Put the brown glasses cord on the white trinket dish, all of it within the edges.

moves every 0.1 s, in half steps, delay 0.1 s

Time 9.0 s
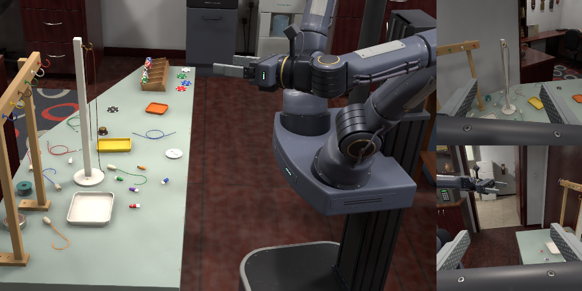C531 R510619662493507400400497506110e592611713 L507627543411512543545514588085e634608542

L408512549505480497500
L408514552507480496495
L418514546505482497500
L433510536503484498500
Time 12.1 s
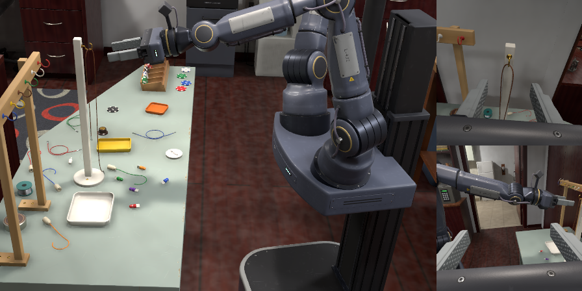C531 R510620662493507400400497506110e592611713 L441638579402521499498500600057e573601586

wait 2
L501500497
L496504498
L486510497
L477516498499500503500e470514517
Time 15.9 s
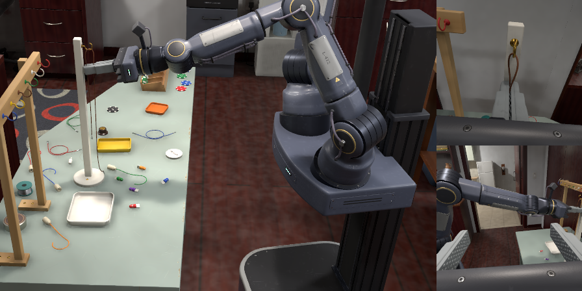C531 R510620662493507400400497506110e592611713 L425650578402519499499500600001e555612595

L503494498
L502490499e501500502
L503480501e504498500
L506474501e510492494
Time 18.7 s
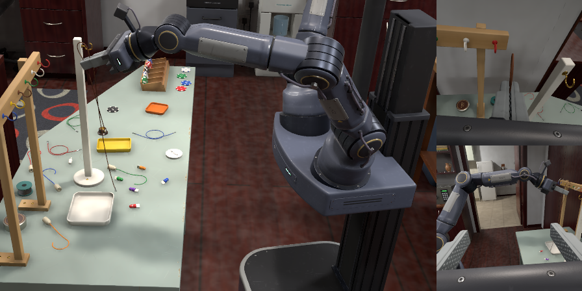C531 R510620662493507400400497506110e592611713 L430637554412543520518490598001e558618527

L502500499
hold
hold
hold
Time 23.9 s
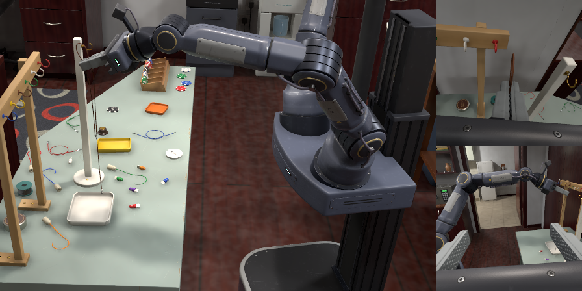C531 R510619662493507400400497506110e592611713 L430637554412544520518490598001e558619527

hold
hold
hold
hold
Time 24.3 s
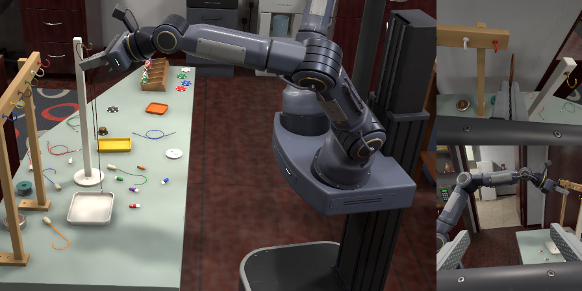C531 R510619662493507400400497506110e592611713 L430637554412544520518490598001e558619527

hold
hold
hold
hold
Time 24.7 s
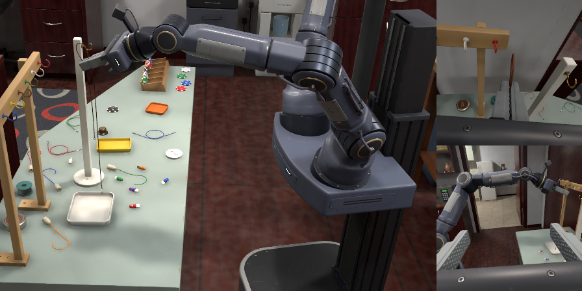C531 R510619662493507400400497506110e592611713 L430637554412544520518490598001e558619527

hold
hold
hold
hold
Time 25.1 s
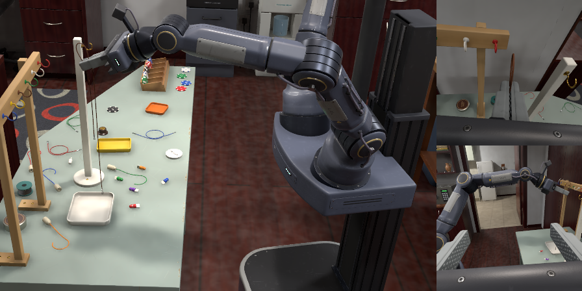C531 R510619662493507400400497506110e592611713 L430637554412544520518490598001e558619527

hold
hold
hold
L504498500504496507500
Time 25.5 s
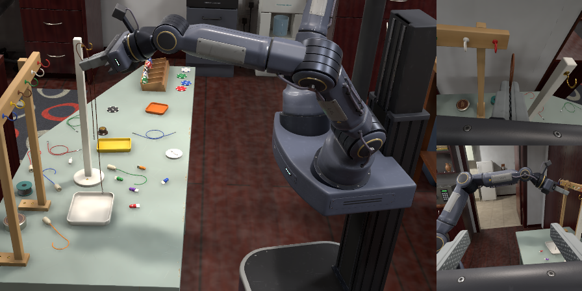C531 R510619662493507400400497506110e592611713 L430637554412544520518490598001e558619527

L503496498507492515500
L505496497507490522500
L504496500505488526500
L506498498505490526500
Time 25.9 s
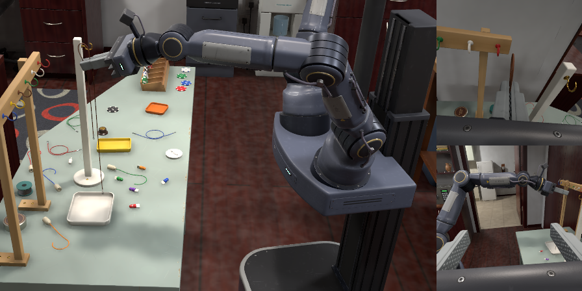C531 R510619662493507400400497506110e592611713 L430637554407532516513488598001e561616528

L506498501505494523500
L504498500503494524500
L507494500503494527500
L509490496502496529500
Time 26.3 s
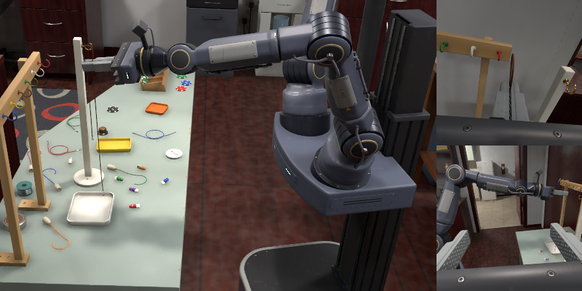C531 R510619662493507400400497506110e592611713 L430637554402514512511487599001e564609539

L506494491503502527500
L505498492504514521500
L502498496502524511500
L502496499499530498500
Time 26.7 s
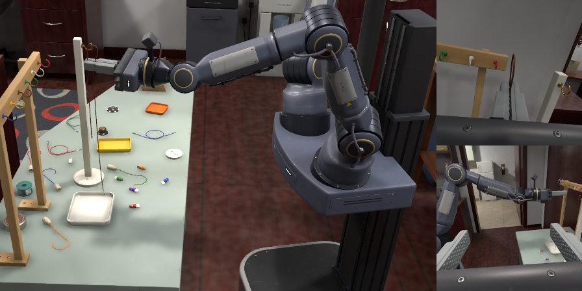C531 R510620662493507400400497506110e592611713 L431636554402497518519487597001e562608545

L500498500496530491500
L500500500495526484500
L498502501491522479500
L498502501489514476500
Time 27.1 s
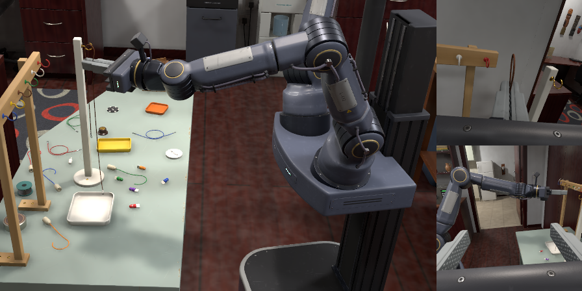C531 R510619662493507400400497506110e592611713 L431636554408506538537487592001e561612536

L498504504489504472500
L498504504489492472500
L497502499490484473500
L498500497492480477500
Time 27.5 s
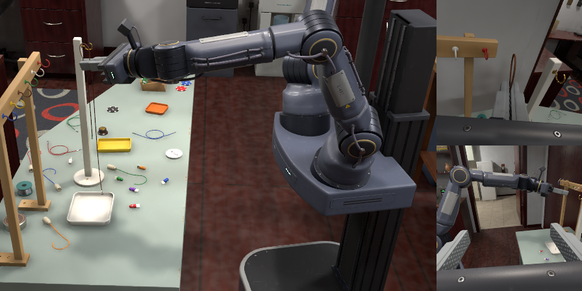C531 R510619662493507400400497506110e592611713 L430637555411527537535487593001e559610543

L499500498491480479500
L501500497494482483500
L501498497495488489500
L502498499493492493500
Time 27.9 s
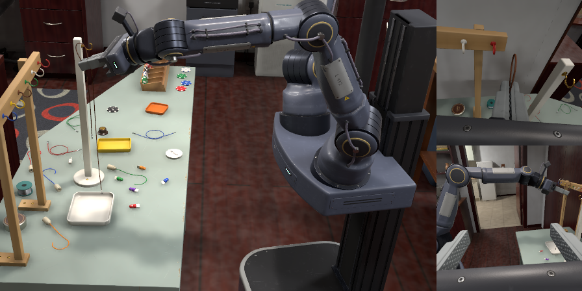C531 R510619662493507400400497506110e592611713 L429637554412541523520489597001e558607554

hold
hold
hold
hold
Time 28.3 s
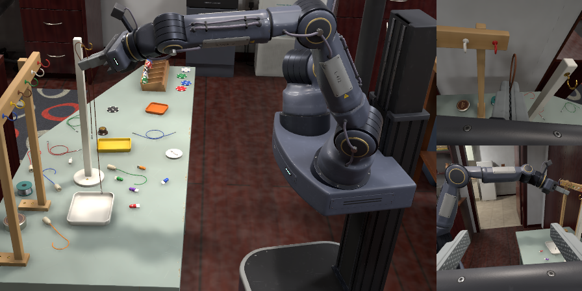C531 R510619662493507400400497506110e592611713 L429637554412544520518491598001e557607557

hold
hold
hold
hold
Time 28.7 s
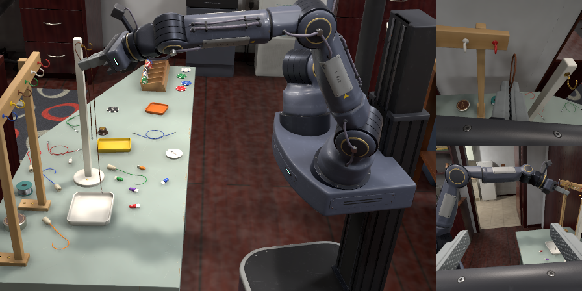C531 R510620662493507400400497506110e592611713 L429637554412544520518491598001e557607557

L503508501498502501500
L504518502492506503500
L508524502488510503500
L512526500483512504500
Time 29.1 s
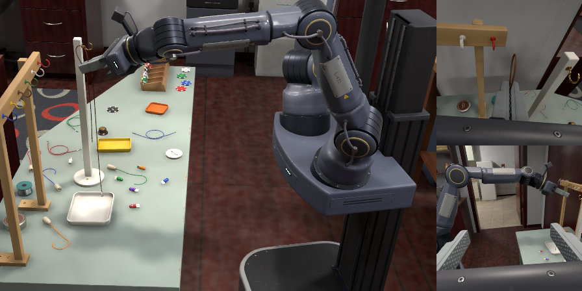C531 R510620662493507400400497506110e592611713 L429640555413544521521495598001e557607556

L516528499482514505500
L519526497480514506500
L521522491480514506500
L522520490481512503500
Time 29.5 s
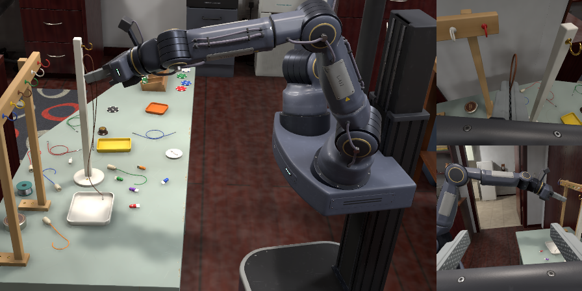C531 R510619662493507400400497506110e592611713 L432646554413544524530509595001e559607552

L521520489481512500500
L521520489480514499500
L521520484476516499500
L520520483474516500500
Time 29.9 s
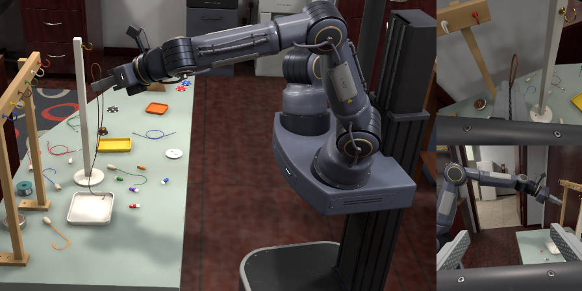C531 R510619662493507400400497506110e592611713 L436650552415547525540524589001e562607549

L518518484474518500500
L517518482474518500500
L513518480474518500500
L512520478472520501500
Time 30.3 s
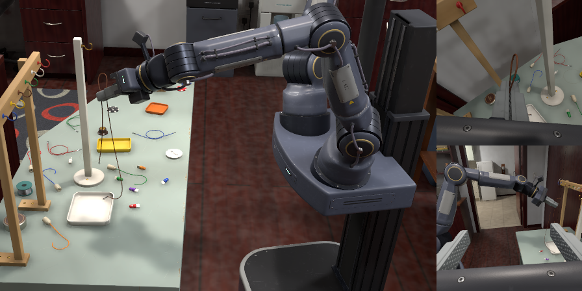C531 R510619662493507400400497506110e592611713 L440655548419552526550540576001e563607546

L510520479468522502500
L508522478464526504500
L506524480460530504500
L504528476456536505500
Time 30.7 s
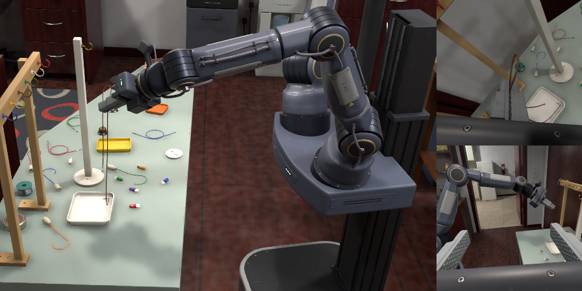C531 R510619662493507400400497506110e592611713 L441660544422557527561558554001e562608543

L499528477451538505500
L497532476449540506500
L493532481449542506500
L490532485451542505500
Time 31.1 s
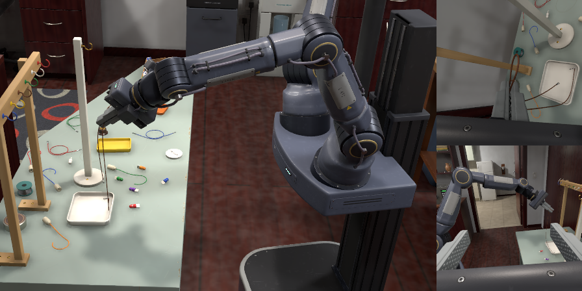C531 R510619662493507400400497506110e592611713 L440667539428564526568573510001e558611540

L489532490451542505500
L487532491451544505500
L488532496451546505500
L488534496451548505500
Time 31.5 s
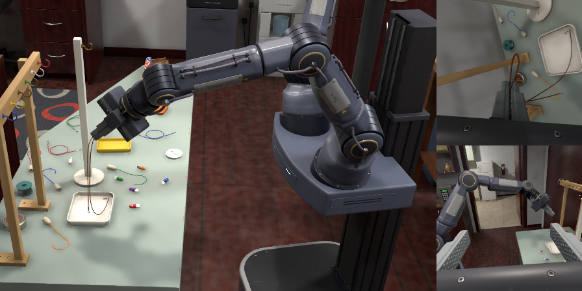C531 R510619662493507400400497506110e592611713 L437674537433571524560570461001e552616539

L487532499451552505500
L489530502453552504500
L490532506453554504500
L491532508454552503500
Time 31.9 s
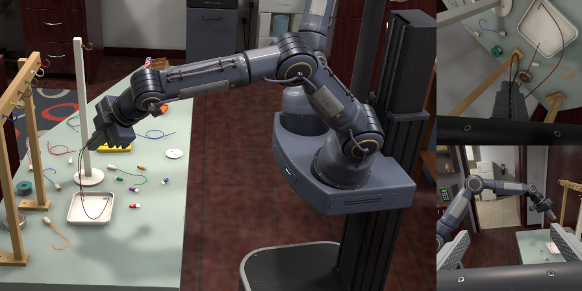C531 R510619662493507400400497506110e592611713 L434681537440577522535550420001e546621538

L493532512454556503500
L495532515459556503500
L496534517459558503500
L498532516461556502500
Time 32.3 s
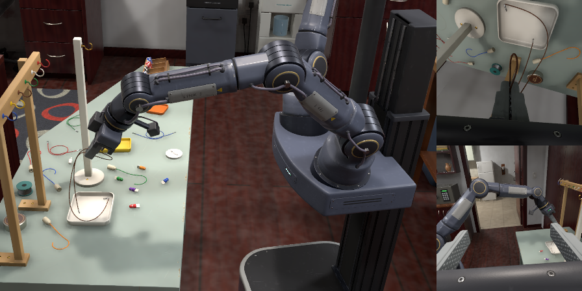C531 R510619662493507400400497506110e592611713 L432689540447583520496520402001e541626538

L500532519461558502500
L502532518463558502500
L503530515467556504500
L503530512469554508500
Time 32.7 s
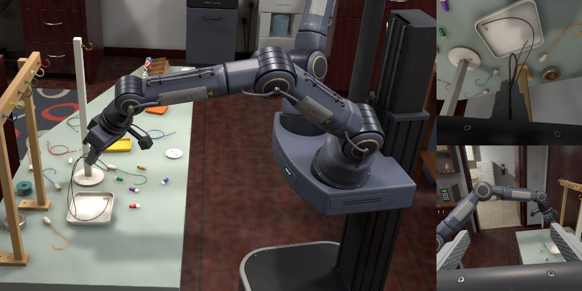C531 R510619662493507400400497506110e592611713 L432696544454587517454492412001e536630540

L505530508473550510500
L508530505475548509500
L507530500477544508500
L508528497479540509500
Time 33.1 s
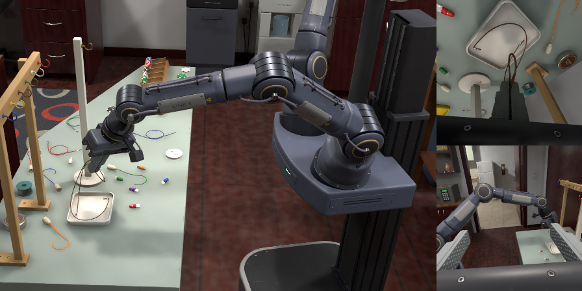C531 R510619662493507400400497506110e592611713 L433703545454588516426473438001e536632538

L510528494481538507500
L511526491483536506500
L511526491484530505500
L511528488489524505500
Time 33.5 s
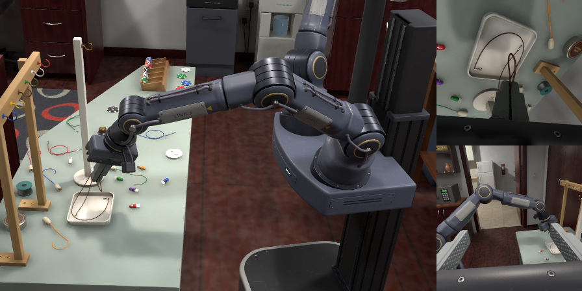C531 R510619662493507400400497506110e592611713 L434709544455588517414462465001e536634534

L510526486491520504500
L509526485491518504500
L507526488491514504500
L507526488495510503500
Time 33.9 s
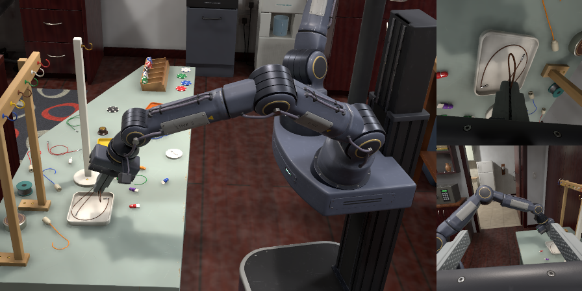C531 R510619662493507400400497506110e592611713 L436715541454587517411457481001e536636531

L506526491497508502500
L503528491497506502500
L501526497498504501500
L500526500498502501500
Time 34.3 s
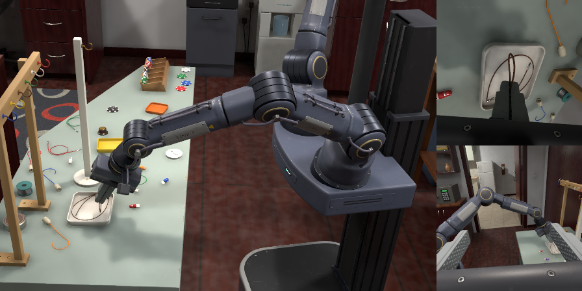C531 R510619662493507400400497506110e592611713 L437721539454587517411456488001e536639529

L499524503
L499522506
L498516504
L498512504
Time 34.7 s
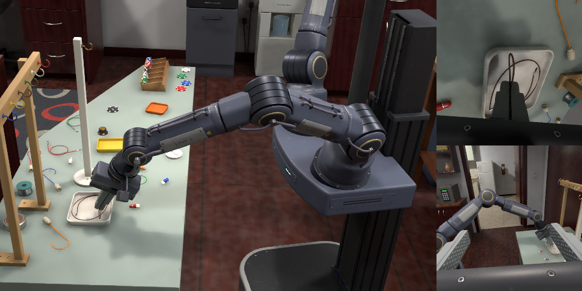C531 R510619662493507400400497506110e592611713 L436727540454587516411455488001e534642529

L494506506
L488502510
L484500512
L485498514
